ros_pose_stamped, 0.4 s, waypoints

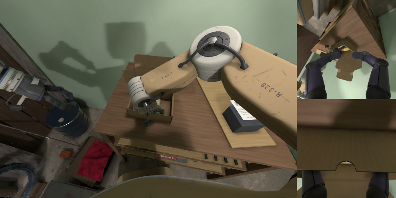R 439 -73 19, 44 -16 -88, 33 94 0, 119, tips 0 -68 147, 0 67 147. L 389 219 211, 11 -57 -81, 86 46 -21, 26, tips 0 22 130, 0 -21 130. Base. Head -9 50. Camera 96 -9 540, 63 -10 -77, -15 -99 0
right_pose: {position: {x: 0.4386, y: -0.0732, z: 0.0189}, orientation: {x: 0.161, y: 0.957, z: -0.041, w: 0.238}}
right_gripper: {position: 0.1185}
right_thumb: {thumb_x: 0.0000, thumb_y: -0.0680, thumb_z: 0.1465}
right_index: {index_x: 0.0000, index_y: 0.0672, index_z: 0.1469}
left_pose: {position: {x: 0.3892, y: 0.2189, z: 0.2111}, orientation: {x: 0.462, y: 0.832, z: -0.237, w: 0.196}}
left_gripper: {position: 0.0263}
left_thumb: {thumb_x: 0.0000, thumb_y: 0.0216, thumb_z: 0.1297}
left_index: {index_x: 0.0000, index_y: -0.0213, index_z: 0.1302}
base: {forward: 0.0000, left: 0.0000, turn_left: 0.000}
head: {pan: -0.149, tilt: 0.881}

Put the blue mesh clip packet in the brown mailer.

right_pose: {position: {x: 0.4345, y: -0.0860, z: 0.0874}, orientation: {x: 0.161, y: 0.957, z: -0.041, w: 0.239}}
right_gripper: {position: 0.1184}
right_thumb: {thumb_x: 0.0000, thumb_y: -0.0679, thumb_z: 0.1465}
right_index: {index_x: 0.0000, index_y: 0.0668, index_z: 0.1470}
left_pose: {position: {x: 0.3894, y: 0.2189, z: 0.2110}, orientation: {x: 0.462, y: 0.832, z: -0.237, w: 0.195}}
left_thumb: {thumb_x: 0.0000, thumb_y: 0.0223, thumb_z: 0.1300}
left_index: {index_x: 0.0000, index_y: -0.0212, index_z: 0.1303}
head: {pan: -0.146, tilt: 0.880}
